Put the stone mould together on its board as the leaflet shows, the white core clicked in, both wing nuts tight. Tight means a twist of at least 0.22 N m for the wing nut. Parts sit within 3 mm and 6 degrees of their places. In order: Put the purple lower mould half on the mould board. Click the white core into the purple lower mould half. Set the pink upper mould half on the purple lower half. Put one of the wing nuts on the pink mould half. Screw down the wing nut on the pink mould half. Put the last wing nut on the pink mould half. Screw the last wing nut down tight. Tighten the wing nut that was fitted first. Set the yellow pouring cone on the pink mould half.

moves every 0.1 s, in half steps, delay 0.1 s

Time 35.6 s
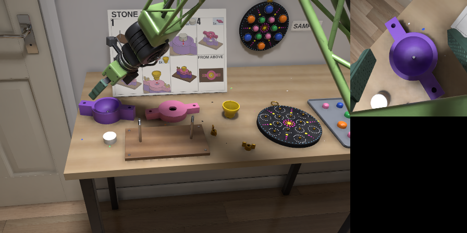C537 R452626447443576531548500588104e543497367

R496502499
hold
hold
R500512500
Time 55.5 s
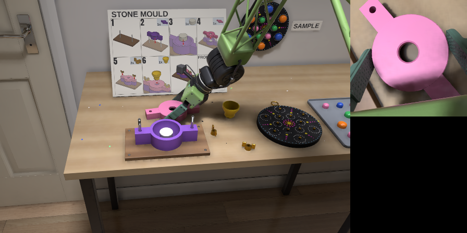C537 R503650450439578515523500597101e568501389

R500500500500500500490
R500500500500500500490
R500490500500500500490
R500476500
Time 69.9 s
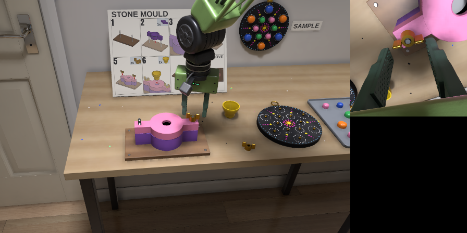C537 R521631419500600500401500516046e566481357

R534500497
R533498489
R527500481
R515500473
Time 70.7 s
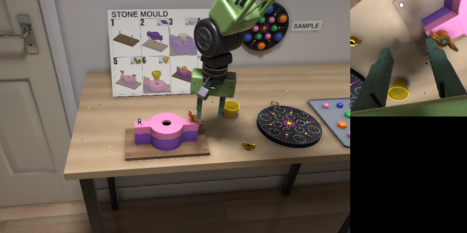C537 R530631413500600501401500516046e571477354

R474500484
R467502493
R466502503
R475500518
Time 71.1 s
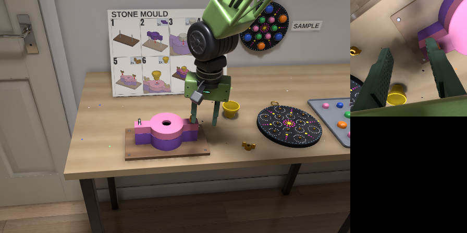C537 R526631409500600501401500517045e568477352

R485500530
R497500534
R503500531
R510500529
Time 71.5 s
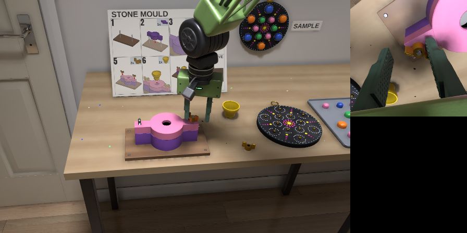C537 R522631414501600500401501516046e566479355

R514500530
R524502521
R532502506
R532500490
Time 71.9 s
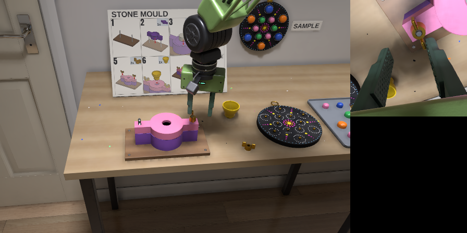C537 R525631420500600500401500516046e568480358

R528500479
R516500472
R503500469
R495500469
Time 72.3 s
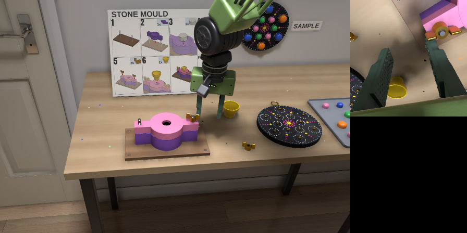C537 R531631416500600501401500517046e571478356

R493500468
R485500474
R474500484
R467500496
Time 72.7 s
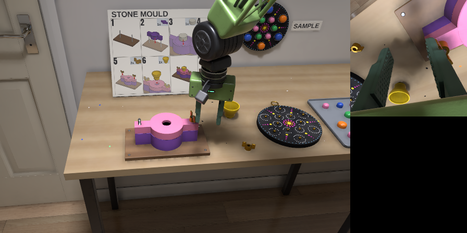C537 R529631410500600501401500516045e570477352

R466500506
R475500521
R487502531
R499502533
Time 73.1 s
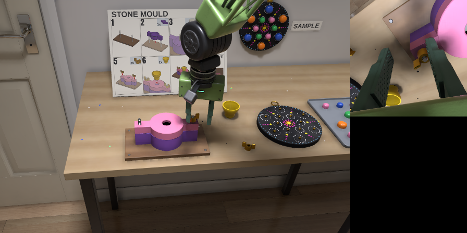C537 R523631411501600500401501516045e567478353

R503500531
R510500529
R515500529
R524500518
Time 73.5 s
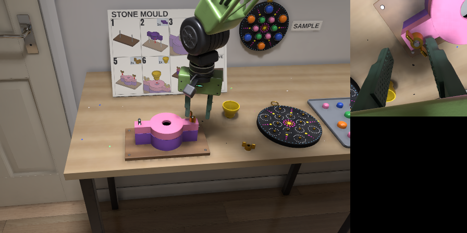C537 R523631418500600500401500516046e567480357

R533500504
R525500498
hold
hold
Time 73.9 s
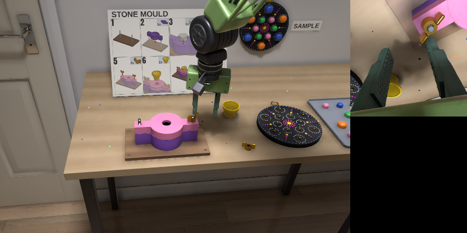C537 R529631420500600500401500516046e570480358

R510500488
R517500477
R512500471
R500500469
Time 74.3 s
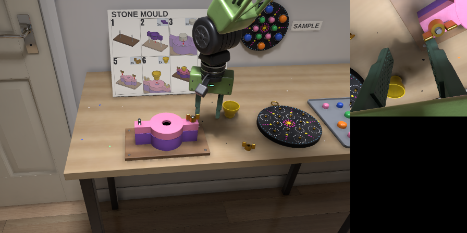C537 R530632417500600501401500516046e571478356

R494500466
R490500468
R481502479
R473502488
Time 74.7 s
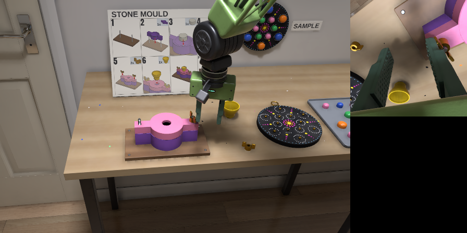C537 R530632411500600501401500517046e570477353

R467500499
R468500510
R478500523
R490502531
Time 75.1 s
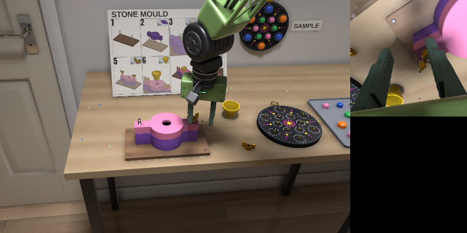C537 R523632410501600500401500516045e567478353

R499500533
R504500532
R512500529
R521500525
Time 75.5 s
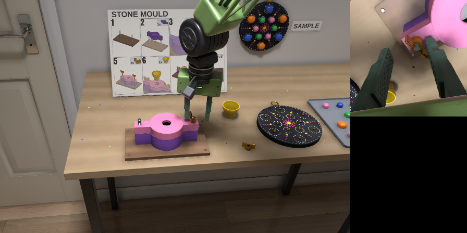C537 R522632416500600500401500516046e566480356

R528500513
R533500501
R530502486
R523502475
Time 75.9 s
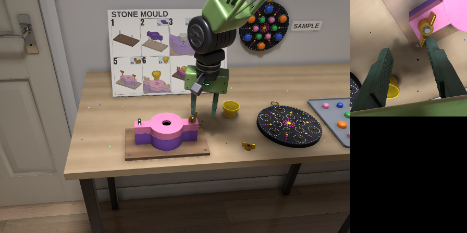C537 R528632420500600500401500516046e569480358

R510500469
R499498470
R493500468
R490500468
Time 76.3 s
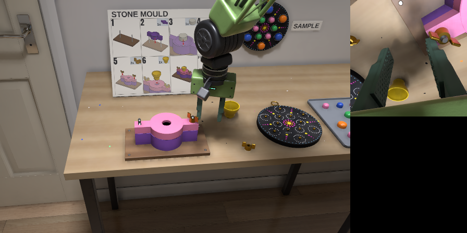C537 R531632414500600501401500517046e571478355

R481500479
R471500488
R466502500
R470500511
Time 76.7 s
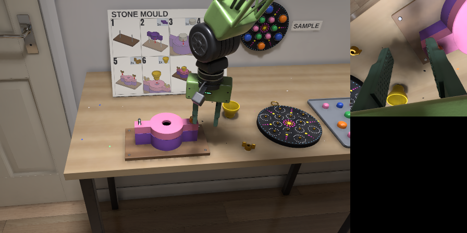C537 R527632409500600501401500516045e569477352

R479500524
R493500530
R500500534
R505500531
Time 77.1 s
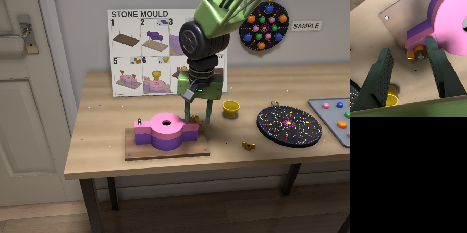C537 R522632412501600500401501516045e566479355

R512502529
R518500525
R513500516
hold
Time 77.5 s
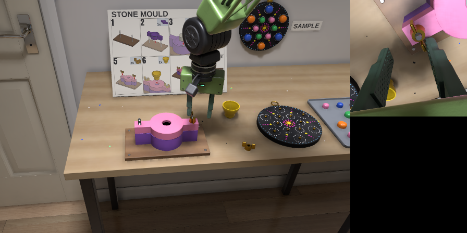C537 R524632419500600500401500516046e567481358

hold
R501484498
R504470498
R525474492500502500500
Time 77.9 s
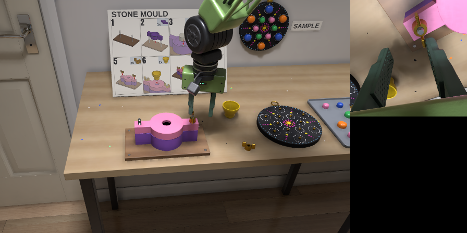C537 R525631420500600500401500516046e568480358

R548490486500504500500
R572508477500508500500
R589524473500508500504
R594538472500508500500
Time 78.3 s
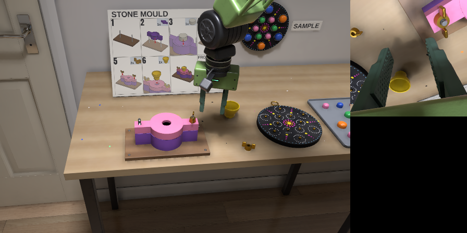C537 R535628417500600501402500520046e575476354

R591544472500508500500
R584552474498508499500
R573554478498508499500
R547544485
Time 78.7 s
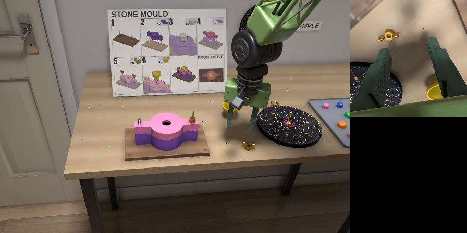C537 R555638411500600500403500526050e582476358

R521528494500502500500
R504512498
R501504498
hold
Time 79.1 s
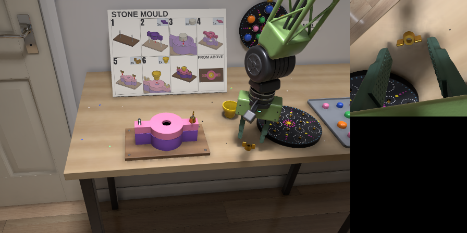C537 R561645409500600500404500528050e583478362

hold
R499506502500502500500
R497516500500504500500
R497526500500506500500
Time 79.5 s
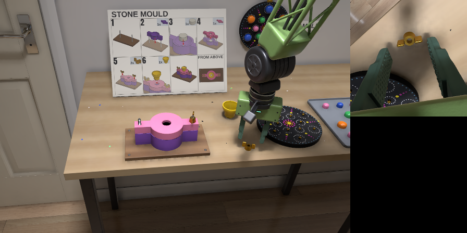C537 R562645409500600500404500528050e583478363

R500530500
R500526500500502500500
R500518500
hold
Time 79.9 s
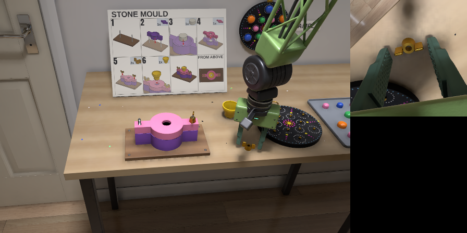C537 R561651409500600500405500531050e581482368

R500502500
hold
hold
R500500500500500500460
R500500500500500500460
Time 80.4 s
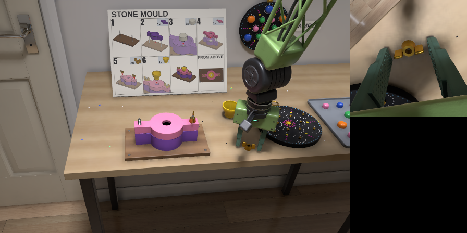C537 R561652409500600500405500531050e580482369

R500500500500500500460
R500500500500500500462
hold
hold
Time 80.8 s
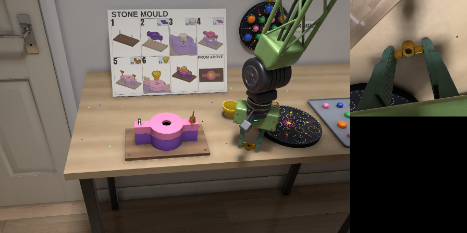C537 R561652409500600500405500531037e580482369

R500496500
R499482502
R493464499500496500500
R469444500500482500500
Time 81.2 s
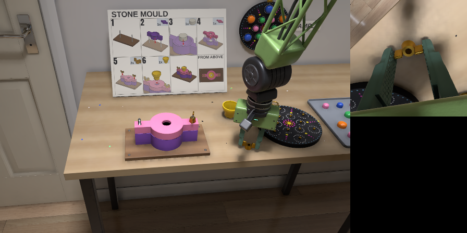C537 R561651409500600500405500531036e581481367

R439430501500468500500
R412428502500454500500
R397434502500444500500
R387442504500440500500
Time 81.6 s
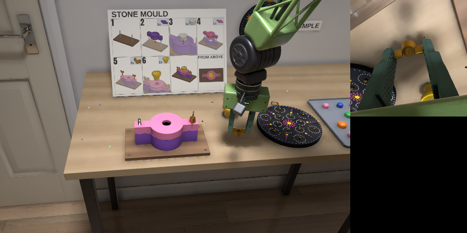C537 R549637409500600500400500509036e579476356

R384448504500438500500
R383454506500438500500
R381458504499436502500
R380464503499436502500
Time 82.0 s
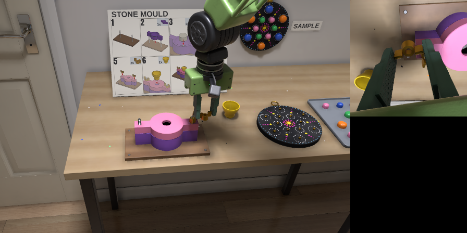C537 R524625410501600500407501463036e570475349

R377470503500436500500
R376478505502434501500
R381490504500436503500
R408510504499450502500
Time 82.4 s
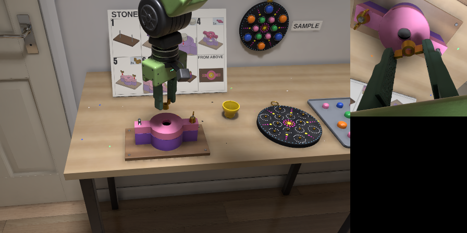C537 R496618411501600500437501423036e557479348

R441528502500468500500
R470530501502484501500
R492520501
R502510501
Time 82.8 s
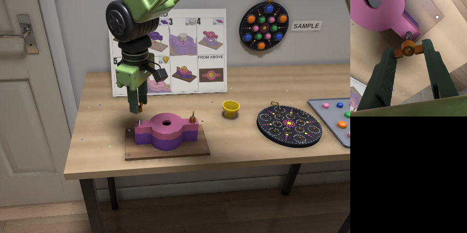C537 R482622411501600500460501408036e547485350

hold
hold
hold
R500504500498500499500
R501508498
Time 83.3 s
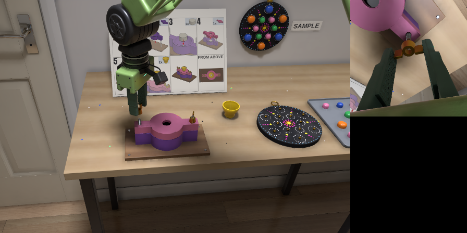C537 R482623411500600501460501408036e547486351

R500516500
R500520500
R500522500
R501518498
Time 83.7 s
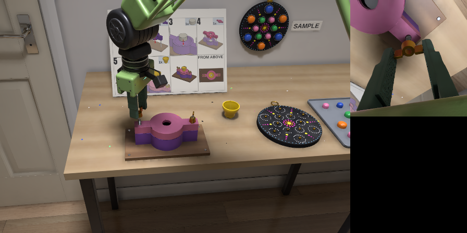C537 R482626411501600500460500408036e545487352

R500512500
R500508500
hold
hold
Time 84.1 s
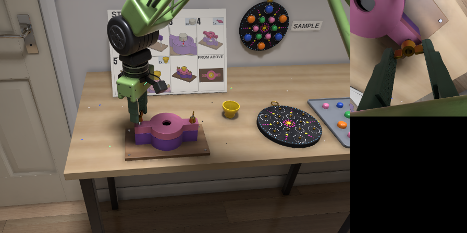C537 R482630411501600500460500408036e544488353

R499498502500500497500
hold
R500500500500500500500
hold
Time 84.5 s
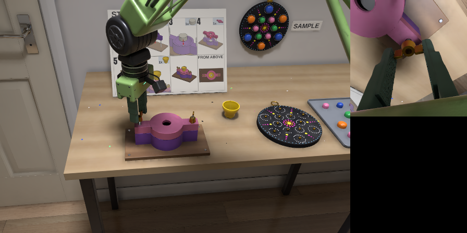C537 R482629411502600500460501408036e544489353

hold
R500506500
R500510500
R500512500
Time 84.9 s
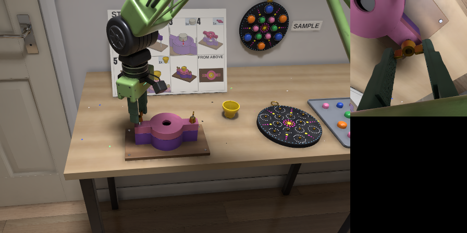C537 R482630411501600500460501408036e544489353

R500512500500506500500
R500508500500534500500
R500504500500564500500
R500504500501578498500
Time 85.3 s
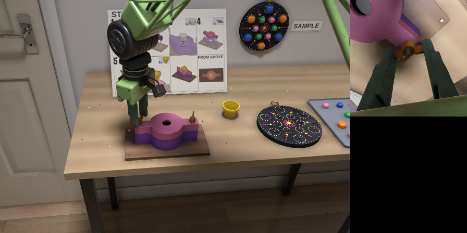C537 R482632411501600500450501413036e543489354

R500504500501582498500
R500504500503580500500
R500504500501554498500
R500504500501522498510
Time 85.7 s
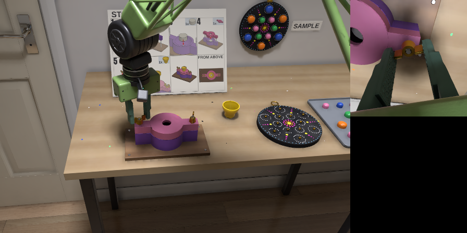C537 R482632411501600500410501456036e543489354

R500504500501506498509
hold
hold
R500498500
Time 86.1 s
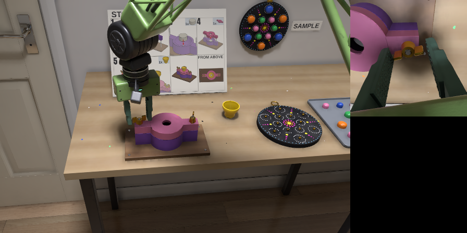C537 R482632411501600500406501465046e543490354

R498494512
R495492525500500503500
R504494532
R518498528
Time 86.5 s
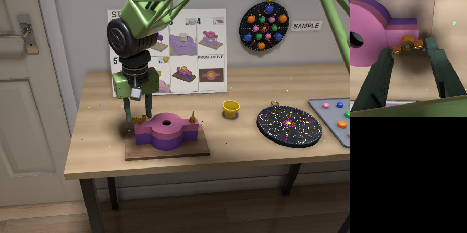C537 R481631414501600500406501465046e543490355

R527498520
R531498516
R533500507
R532502496
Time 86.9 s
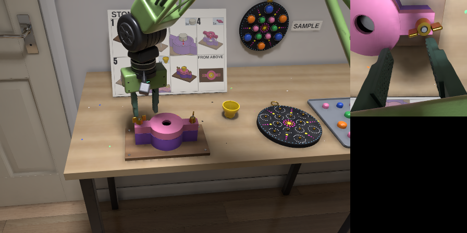C537 R487631419500600500406500465046e547490358

R526500485
R517500477
R512500471
R510500469
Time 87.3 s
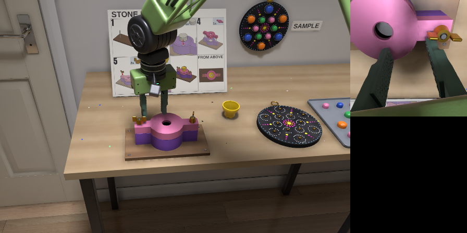C537 R492631416500600500406500465046e550487356

R502500470
R489500473
R477500478
R470500485
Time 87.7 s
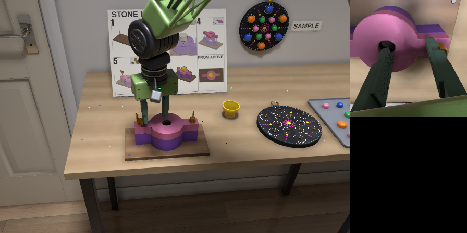C537 R493631410500600500406500465045e550485353

R469500500
R471500515
R479502524
R485502527
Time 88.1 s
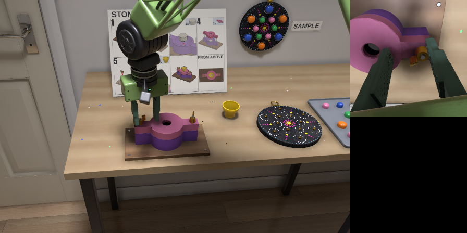C537 R486631410501600500406501465045e546487353

R490500531
R496500533
R508500528
R520500522
